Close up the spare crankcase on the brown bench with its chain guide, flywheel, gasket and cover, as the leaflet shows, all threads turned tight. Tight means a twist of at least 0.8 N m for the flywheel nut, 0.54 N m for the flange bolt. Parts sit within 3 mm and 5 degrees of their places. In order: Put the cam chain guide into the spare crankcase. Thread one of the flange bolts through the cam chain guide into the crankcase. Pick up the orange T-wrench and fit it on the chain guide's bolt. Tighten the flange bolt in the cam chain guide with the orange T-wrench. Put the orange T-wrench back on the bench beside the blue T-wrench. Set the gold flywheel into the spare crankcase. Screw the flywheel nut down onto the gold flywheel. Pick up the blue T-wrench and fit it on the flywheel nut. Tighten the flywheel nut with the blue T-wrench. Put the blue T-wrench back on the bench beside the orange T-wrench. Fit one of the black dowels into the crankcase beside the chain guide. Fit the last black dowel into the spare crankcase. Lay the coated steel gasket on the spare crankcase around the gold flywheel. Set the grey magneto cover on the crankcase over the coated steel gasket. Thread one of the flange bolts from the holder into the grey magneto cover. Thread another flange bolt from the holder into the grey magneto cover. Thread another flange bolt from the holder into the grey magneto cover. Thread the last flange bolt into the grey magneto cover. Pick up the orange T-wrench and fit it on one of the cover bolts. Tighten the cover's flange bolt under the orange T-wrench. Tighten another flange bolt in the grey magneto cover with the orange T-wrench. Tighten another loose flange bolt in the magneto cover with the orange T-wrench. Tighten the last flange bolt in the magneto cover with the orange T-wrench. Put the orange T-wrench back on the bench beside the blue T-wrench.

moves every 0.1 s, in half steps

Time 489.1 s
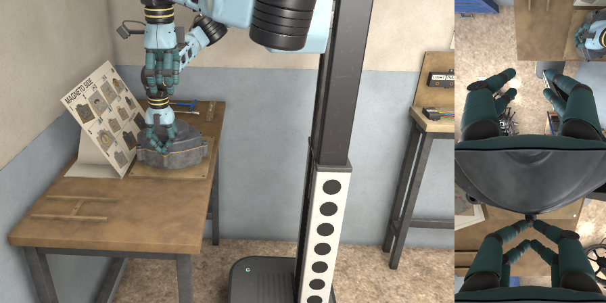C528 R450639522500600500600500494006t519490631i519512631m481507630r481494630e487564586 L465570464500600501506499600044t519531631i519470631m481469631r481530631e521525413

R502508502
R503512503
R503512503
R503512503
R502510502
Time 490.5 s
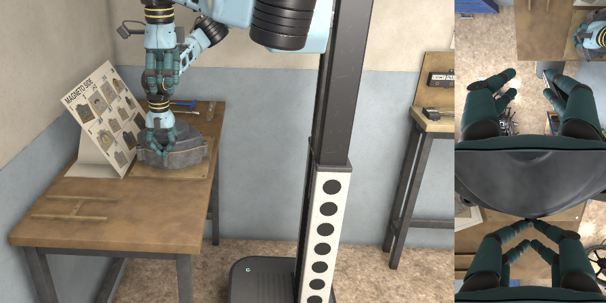C528 R450642522500600500600500494008t519489631i519513631m481508631r481493631e487565585 L465570464500600501506499600044t519531631i519470631m481469631r481530631e521525413

Rt500494500i500506500m500507500r500492500
Rm500506500r500493500
Rt500499500i500499500m500505500r500495500
R502496502i500498500
R502492502
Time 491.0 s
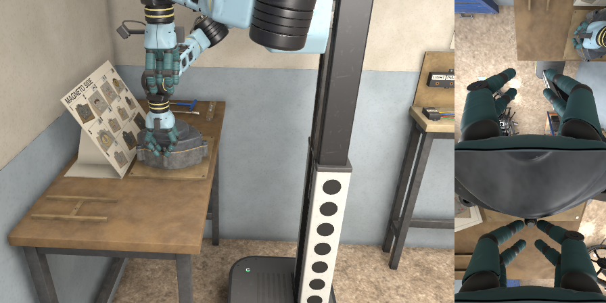C528 R450643522500600500600500494017t519483631i519517631m481516631r481485631e488565585 L465570464500600501506499600044t519531631i519470631m481469631r481530631e521525413

R502484502
R503464503r500499500e486484511
R503448503
R503452503
R502470502
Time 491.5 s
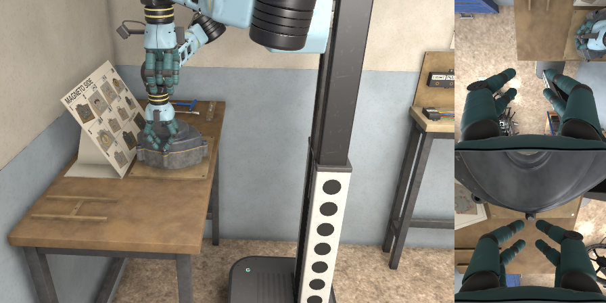C528 R450636522500600500600500494016t519484631i519516631m481516631r481484631e485562588 L465570464500600501506499600044t519531631i519470631m481469631r481530631e521525413

R502486502
hold
hold
hold
hold
R505472513500504500500t500498500i500502500m500502500r500498500
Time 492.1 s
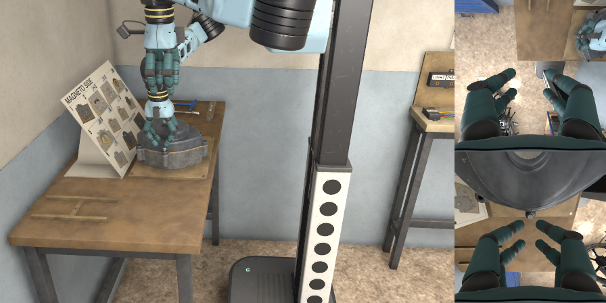C528 R451634522500600500600500494016t519484631i519516631m481516631r481484631e485561588 L465570464500600501506499600044t519531631i519470631m481469631r481530631e521525413

R508446527500512500500
R515430558500536500500
R523432589500560500500
R528446619500582500500
R534460636500592498500
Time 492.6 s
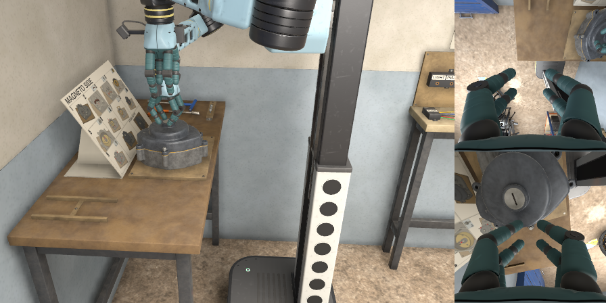C528 R454621537499600499591501459020t519482631i519518631m481518631r481482631e484561605 L465570464500600501506499600044t519531631i519470631m481469631r481530631e521525413

R535478644502596498500
R536488648502596498500
R537498652502596498500
R537504654502598498500
R538510656502598498500e585484619
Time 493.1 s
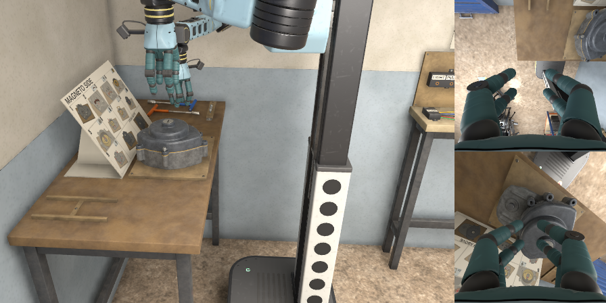C528 R461619568499600499543499410020t519482631i519518631m481518631r481482631e497562633 L465570464500600501506499600044t519531631i519470631m481469631r481530631e522525413

R538514657502598498500
R538520657502596498500
R538522657502596498500
R538526657502596500500
R538530657502596500500
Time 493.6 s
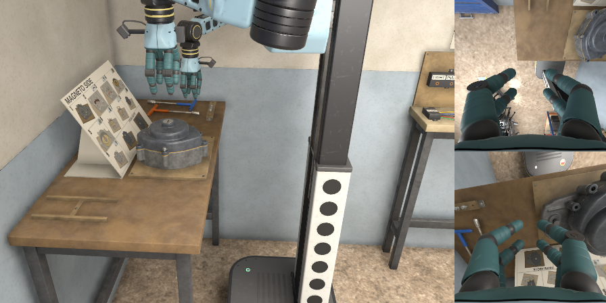C528 R469624601500600499473499404020t519482631i519518631m481518631r481482631e518555655 L465570464500600501506499600044t519531631i519470631m481469631r481530631e521525413

R538532657502596500500
R538536657502594500500
R538538657502594500500
R536542658502594500500
R536544654500594500500
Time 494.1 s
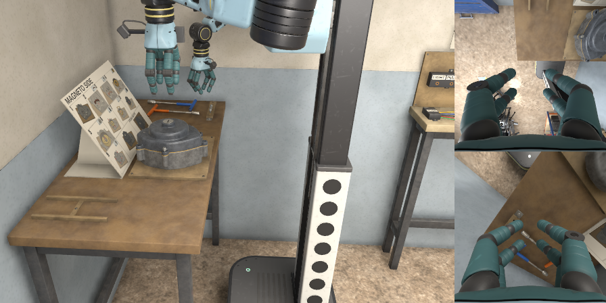C528 R476633634500600500417500444020t519482631i519518631m481518631r481482631e535541665 L465570464500600501506499600044t519531631i519470631m481469631r481530631e521525413

R537548650500590500500
R534550638502584500500
R531552622502576500500
R524550601502562502500
R520550582502546502500
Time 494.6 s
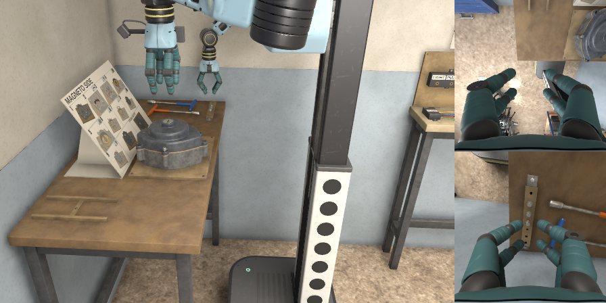C528 R482644661500600499400500498020t519482631i519518631m481518631r481482631e539537666 L465570464500600501506499600044t519531631i519470631m481469631r481530631e521525413

R514546556502528502500
R512540534
R505526515
R504514507
R502506502
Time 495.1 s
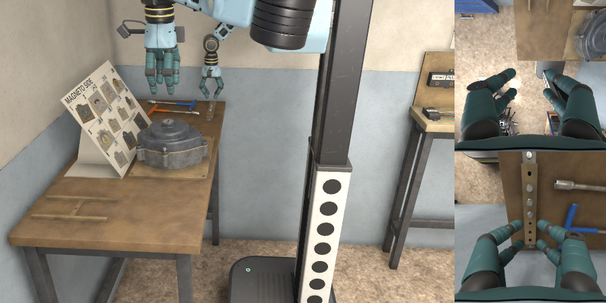C528 R484650668500600500400500507020t519482631i519518631m481518631r481482631e538541665 L465570464500600501506499600044t519531631i519470631m481469631r481530631e521525413

hold
hold
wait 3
R501498496
hold
hold
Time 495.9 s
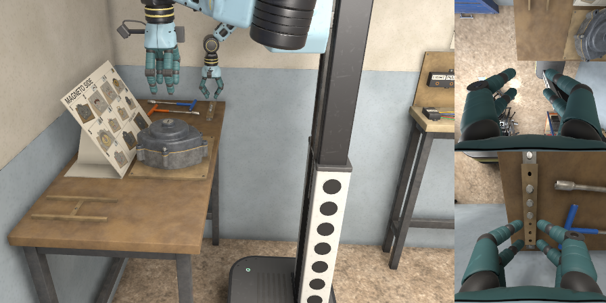C528 R484651667500600500400500506020t519482631i519518631m481518631r481482631e538541665 L465570464500600501506499600044t519531631i519470631m481469631r481530631e521525413

hold
hold
R502520498500498500500
R501542496
R503552495500498500500
R502546498500498500500
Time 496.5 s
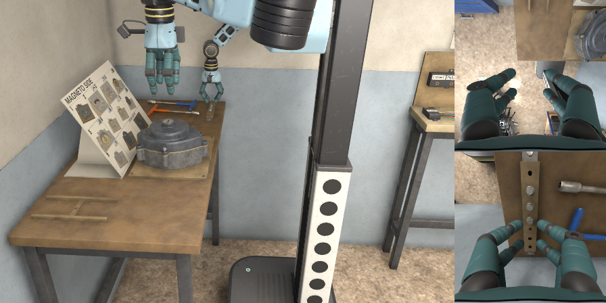C528 R483656667500600500400500506020t519482631i519518631m481518631r481482631e536545664 L465570464500600501506499600044t519531631i519470631m481469631r481530631e521525413

R502532500
R502520500t500505500i500495500m500496500r500504500e489512494
hold
Rt500505500i500495500r500504500
Rt500505500i500495500m500496500r500504500
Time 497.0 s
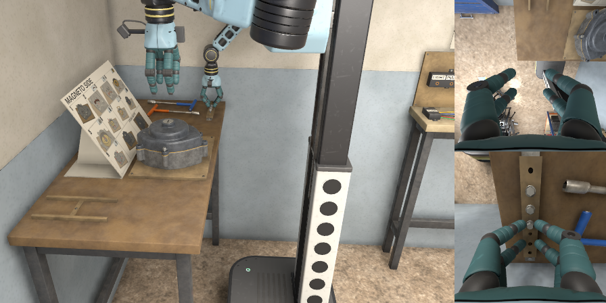C528 R484661667500600500400500505010t519487631i519514631m481515631r481486631e535548662 L465570464500600501506499600044t519531631i519470631m481469631r481530631e521525413

Rt500505500i500495500m500496500r500504500
Rt500499500i500499500m500496500r500504500
Ri500500499m500496500r500504500
Ri500500499m500496500r500504500
Rm500496501r500504501
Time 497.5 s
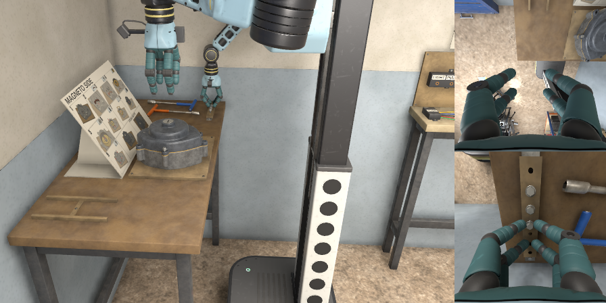C528 R484660667500600500400500505010t519486631i519513631m481509631r481491631e535548662 L465570464500600501506499600044t519531631i519470631m481469631r481530631e521525413

Rm500496500r500504500
Rm500496500r500504500
Rt500504499i500495499m500496498r500505498
Rt500507498i500491497m500492496r500508496
Rt500505498i500492497m500494496r500507496
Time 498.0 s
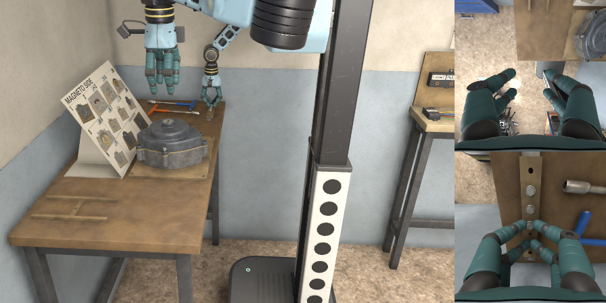C528 R484660667500600500400500505006t519488631i519511631m481506631r481494631e535548662 L465570464500600501506499600044t519531631i519470631m481469631r481530631e521525413

Rt500503499i500494498m500495498r500505497
Rt500503499
hold
hold
R502492500t500504499r500506498
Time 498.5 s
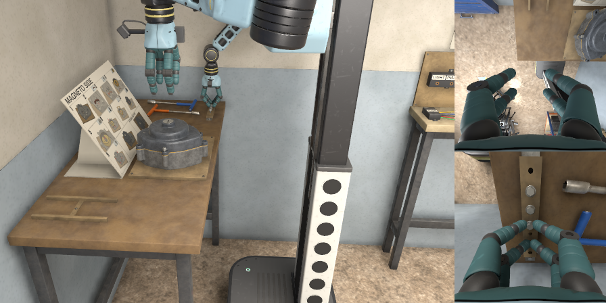C528 R484660667500600500400500505006t519488631i519511631m481506631r481494631e535548662 L465570464500600501506499600044t519531631i519470631m481469631r481530631e521525413

R502484500i500494498m500494498
R502478498
R502476498m500494497r500506497
R502474500
R501472496
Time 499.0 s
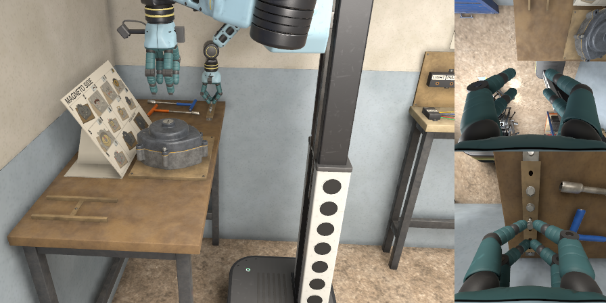C528 R484656667500600500400500505006t519489631i519511631m481506631r481494631e536545663 L465570464500600501506499600044t519531631i519470631m481469631r481530631e521525413

R502464479500506500500
R502456454500512500500
R505450419500522500500
R504450389500530500500t500504498i500492497m500493497r500507497
R505454364500536500500t500505498r500508497
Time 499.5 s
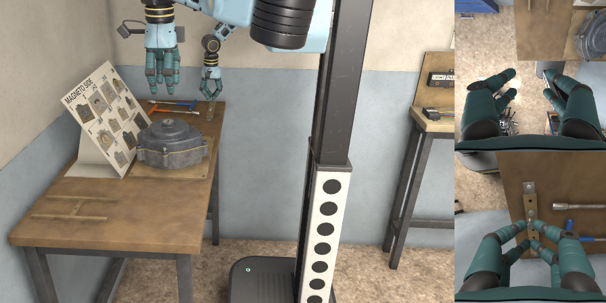C528 R484648655500600501401500515006t519489631i519511631m481506630r481494631e538539665 L465570464500600501506499600044t519531631i519470631m481469631r481530631e521525413

R506456347498540500500
R506460339498542500500
R506462337498544500500i500492497
R506464337498544500500
R506466337498544500500
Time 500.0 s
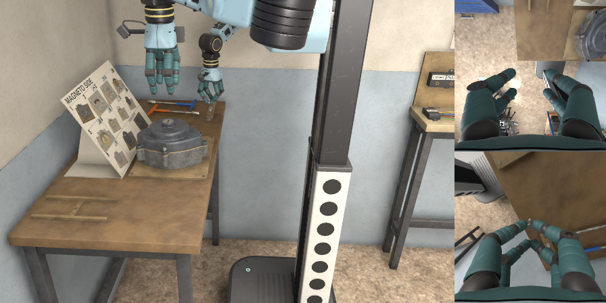C528 R485639619500600500412500547006t519489631i519511631m481506631r481494631e535545664 L465570464500600501506499600044t519531631i519470631m481469631r481530631e521525413

R506468337500542500500e450582460
R507470335500542498500
R507470335500542500500
R507472335498542500500
R506476337498542500500
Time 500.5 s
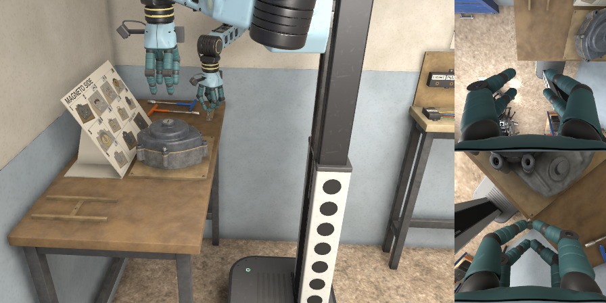C528 R486632584500600500430500572006t519489631i519511631m481506631r481494631e524564652 L465570464500600501506499600044t519531631i519470631m481469631r481530631e521525413

R506480341498542500500
R507484351500540500500e447578380
R507490363500536500500e456562383
R507498382498530500500e467546395
R505506403498526500500
